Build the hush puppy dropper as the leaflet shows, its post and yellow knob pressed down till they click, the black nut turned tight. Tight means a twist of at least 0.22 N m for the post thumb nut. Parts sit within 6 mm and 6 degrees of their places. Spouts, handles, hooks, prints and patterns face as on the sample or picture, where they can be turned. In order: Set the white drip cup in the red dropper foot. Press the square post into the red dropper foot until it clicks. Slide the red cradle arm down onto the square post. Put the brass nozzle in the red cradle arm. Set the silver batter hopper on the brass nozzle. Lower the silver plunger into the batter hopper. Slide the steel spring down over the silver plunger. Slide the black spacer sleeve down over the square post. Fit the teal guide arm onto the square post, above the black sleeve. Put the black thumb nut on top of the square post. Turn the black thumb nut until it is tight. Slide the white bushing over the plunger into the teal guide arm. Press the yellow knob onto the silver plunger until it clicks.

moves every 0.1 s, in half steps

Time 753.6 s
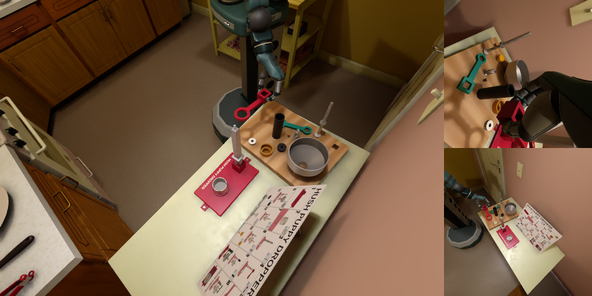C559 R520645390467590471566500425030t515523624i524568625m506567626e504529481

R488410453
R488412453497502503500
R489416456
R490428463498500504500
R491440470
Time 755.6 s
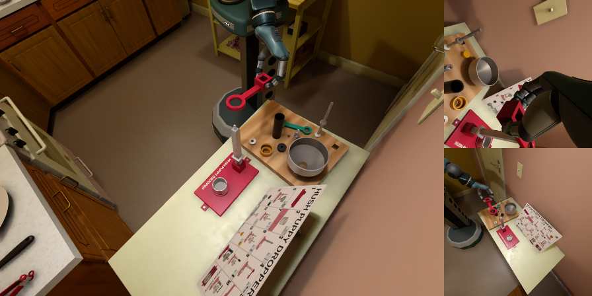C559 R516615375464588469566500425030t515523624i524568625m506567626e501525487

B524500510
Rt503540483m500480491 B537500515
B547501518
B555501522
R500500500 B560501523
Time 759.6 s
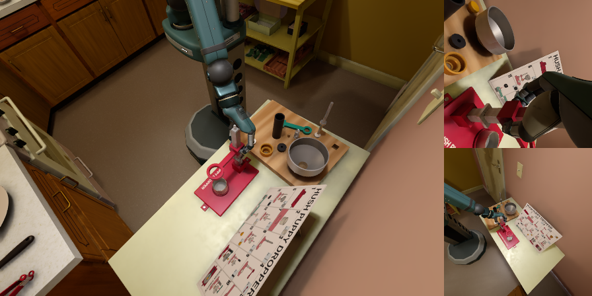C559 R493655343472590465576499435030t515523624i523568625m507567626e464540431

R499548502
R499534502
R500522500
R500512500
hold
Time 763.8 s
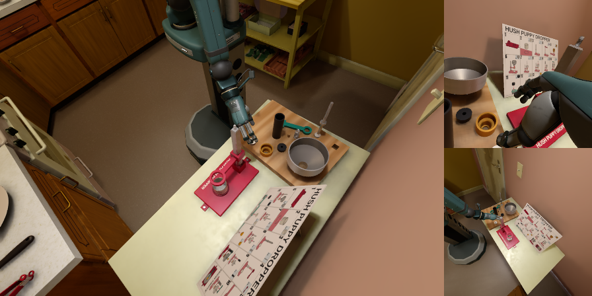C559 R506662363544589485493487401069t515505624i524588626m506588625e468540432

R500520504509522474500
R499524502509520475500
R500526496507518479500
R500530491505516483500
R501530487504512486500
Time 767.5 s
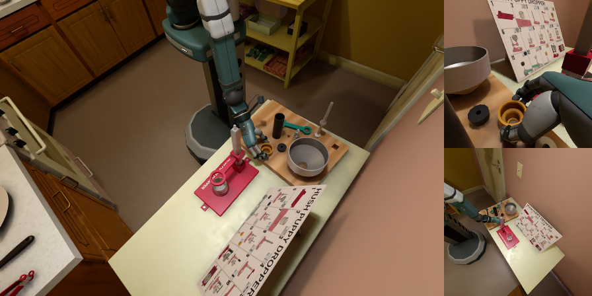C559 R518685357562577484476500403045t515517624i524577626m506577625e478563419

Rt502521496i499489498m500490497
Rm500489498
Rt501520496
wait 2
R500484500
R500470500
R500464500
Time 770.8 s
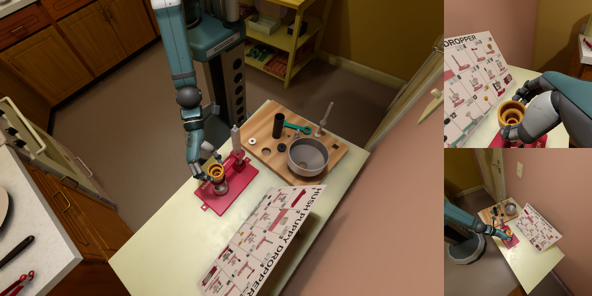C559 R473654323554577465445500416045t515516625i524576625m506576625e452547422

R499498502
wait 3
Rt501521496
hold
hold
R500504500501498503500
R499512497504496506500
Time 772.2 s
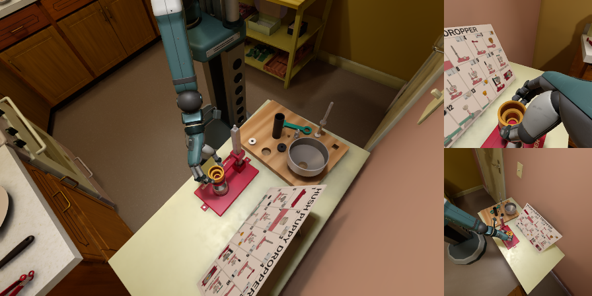C559 R473659323552579468447500415045t515516624i524576625m506576625e452550419

R500518500
R499512502
hold
hold
Rt501516497i499493499m500492498
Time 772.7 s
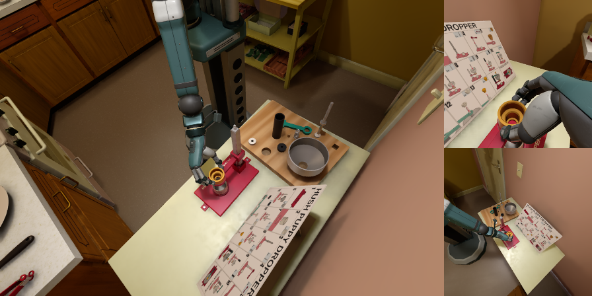C559 R473662323552579467447500415045t515516625i524576625m506576625e452552418

R500500500t500505500i500498500m500497500
Rt500499500i500501500m500501500
Rt500497500i500503500m500503500
Rt500495500i500505500m500505500
Rt500488500i500512500m500512500
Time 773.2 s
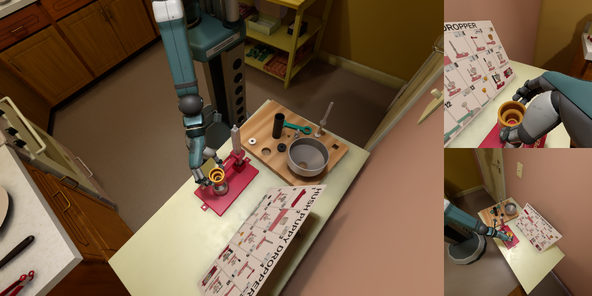C559 R473662322552579467447500415052t515513625i524580625m506579626e452552418

Rt500491500i500509500m500510500
Rt500495500
hold
Rm501500500
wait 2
R494480504t501499500i500501500m500501500
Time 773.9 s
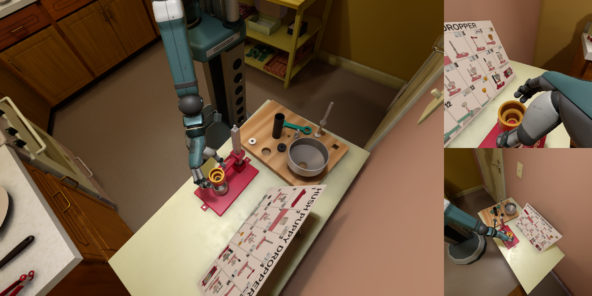C559 R473662323552579467447500415069t514505625i524589625m507589626e452552418

R491458507500502500500
R504440502501502498500
R524432491502500496500
R552436477502496494500
R575442467502494494500
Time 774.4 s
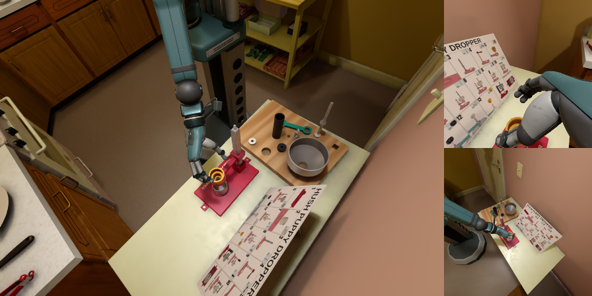C559 R478647321554578468447502415070t515504625i524589625m507589626e453544424

R587450470501494492500
R594454480501492492500
R599462497501492492500
R601470513500492489500
R601482524498492488500
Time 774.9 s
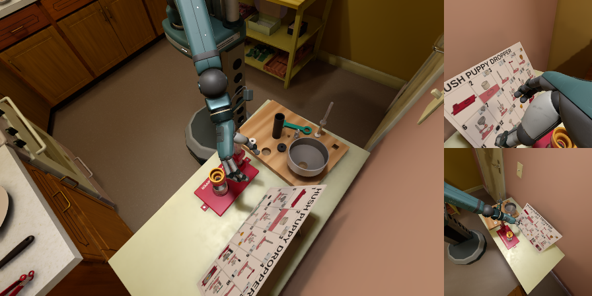C559 R504636317562574474454507412071t515504625i524589625m507589626e462544426

R600494530498492488500
R599514532496492485500
R597534529494494484500
R590550524495494482500
R580556517495496482500
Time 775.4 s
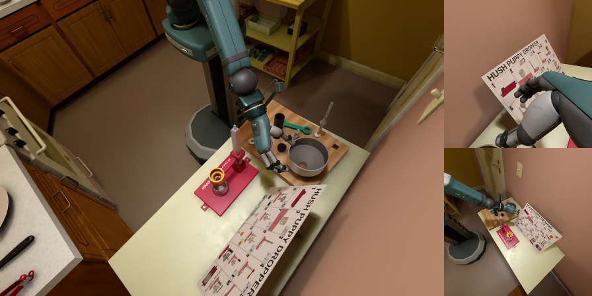C559 R530641325573564476461509408071t515504625i524589625m507589626e473550426

R565558511496496485500
R550554506496498489500
R532544501497498492500
R518532499
R507516499
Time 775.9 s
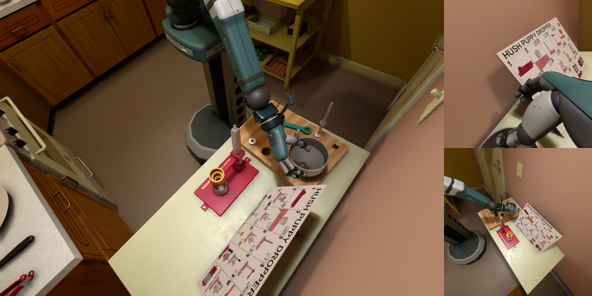C559 R542654326579556475464510407071t515504625i524589625m507589626e480562421

hold
hold
hold
R500514500t500510500i500489500m500488500
R503532499
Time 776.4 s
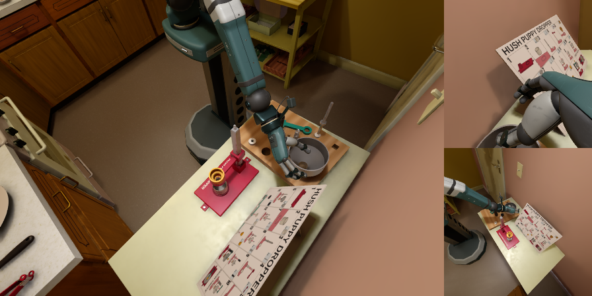C559 R543655326579556475464510407067t515506625i524587626m507587626e481563421

R505544498t500510500i500489500m500488500
R505548498t500510500i500488500m500487500
R503544499t500509500i500489500m500492500
R503534499500500500500t500509500i500494500m500494500
R503526499t500501499m500498499
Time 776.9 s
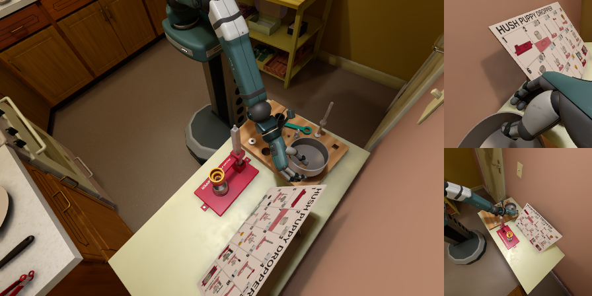C559 R544668325579556476464510407033t516522625i524569626m507570626e483572418

R502520501t500507498i500495499m500494498
Rt500502499i500498499m500498499
Rt500509499i499495499m500496499
Rt500501501i500501501m500501501
Rt500503500i500498500m500498500
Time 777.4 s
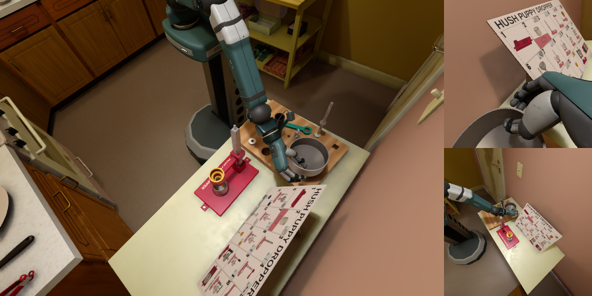C559 R544670325579556476464510407024t516528624i523566625m507566625e483574417

R500500500t499502501i501497501m500497501
Ri500495500
Rt500503500i500495500m500496500
Rt500505500i500494500m500495500
Ri500495500m500495500
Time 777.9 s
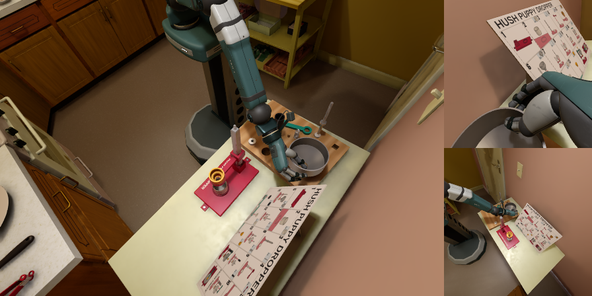C559 R544670325579556476464510407013t515532624i524559626m507560625e483574417

Rt500504500i500495500m500495500
Rt500504500i500494500m500495500
Rt500504500i500494500m500495500
Rt500504500i500495500m500495500
Rt500505500m500495500
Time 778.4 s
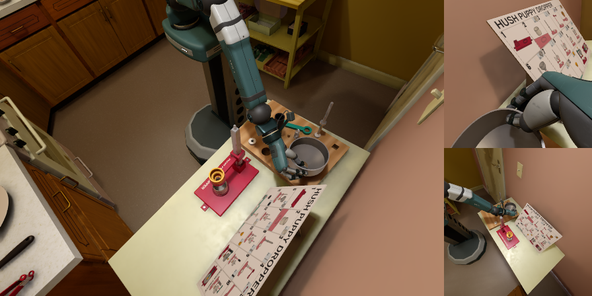C559 R544670325579556476464510407001t515537625i524552626m507553626e483574417

Rt500501499i499497499m500499499
Rt501516494i497491496m499493496
Rt503530485i495484492m498486491
Rt505538479i494481490m498482489
Ri494482491
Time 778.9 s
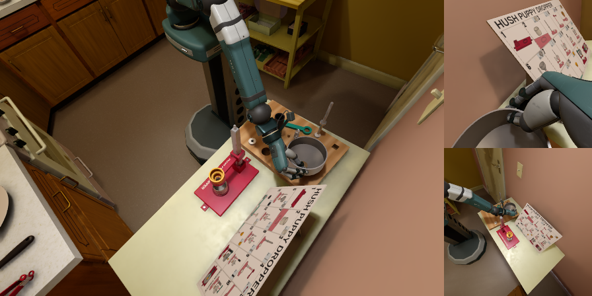C559 R544670325579556476464510407000t515540624i526549625m507552625e483574417

hold
R500498500504502500500m498482489
R500496500511504500500t506536479i494481490
R500494500515504500500
R500492500515506500500
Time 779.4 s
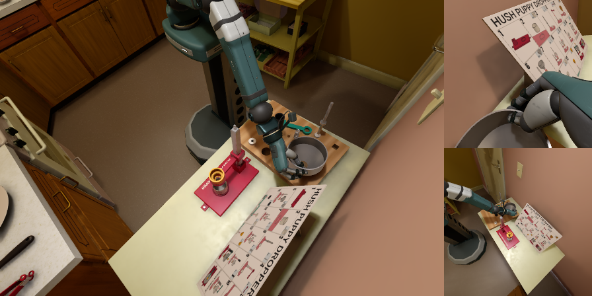C559 R544669325578558478462518409000t514540623i523549625m506552625e483573417

R500490500515506500500
R502484501515504500500
R502472501511504500500
R499458502t509537479i496483491
R493450501
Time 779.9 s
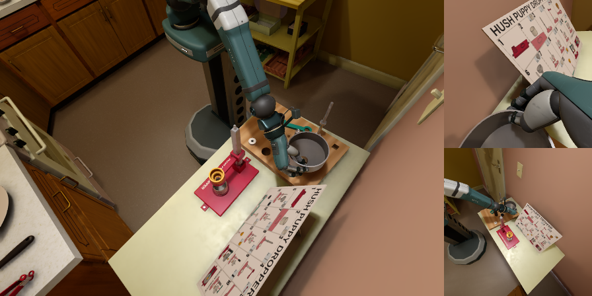C559 R544662325578560481459525413000t513540623i522549625m506553625e482568419

R486444498502502501500
R470436494504504502500
R453428488504508502500
R438426482504510500500
R429430478504512500500i496483491m499480487
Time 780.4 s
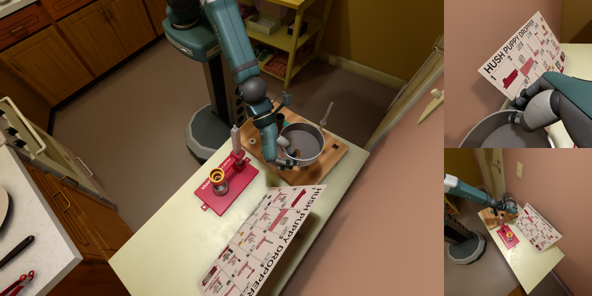C559 R532644321576561477453528416000t513540623i522549625m506553625e475555423

R422438473502512501500
R418442469502514501500
R416448468503514499500
R413452469503516499500
R411456470501516498500
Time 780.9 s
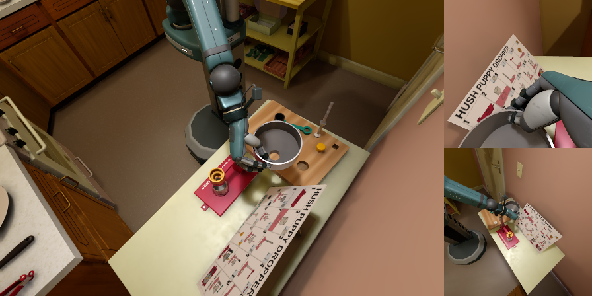C559 R509629313572561468442529424000t513540623i523548625m506552625e465546425

R408458471500516500500
R405464474500516500500
R401468477500516500500
R397480486500516500500
R397494497500516500500
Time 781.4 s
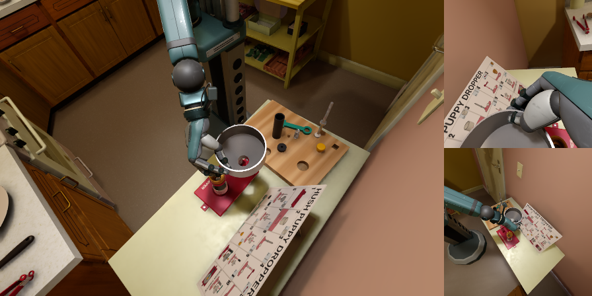C559 R482621307567561457431529434000t513540623i523548625m506552625e455541427

R400510509497514501500
R409524519497512501500
R429534524497510501500
R448540523497506501500
R467538516497504501500
